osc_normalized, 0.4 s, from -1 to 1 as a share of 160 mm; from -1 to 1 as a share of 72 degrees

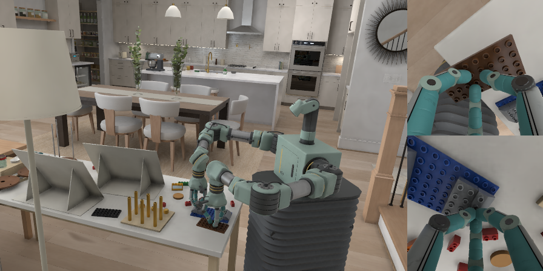R 496 -139 47, 0 0 -100, 87 -49 0, 0, tips 0 -7 147, 5 4 147, -6 5 147. L 470 99 88, 0 0 -100, 82 -57 0, 15, tips 0 16 145, 13 -7 145, -13 -7 145. Base. Camera 799 1227 833, -22 -93 -29, -98 21 5

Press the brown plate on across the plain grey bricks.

[0.000, 0.000, -0.007, 0.000, 0.000, 0.000, 1.00, 0.000, -0.012, 0.007, 0.011, 0.006, 0.007, -0.012, 0.006, 0.007, 0.000, 0.000, 0.000, 0.000, 0.000, 0.000, 0.99, 0.000, 0.000, 0.000, 0.000, 0.000, 0.000, 0.000, 0.000, 0.000, 0.000, 0.000, 0.000]
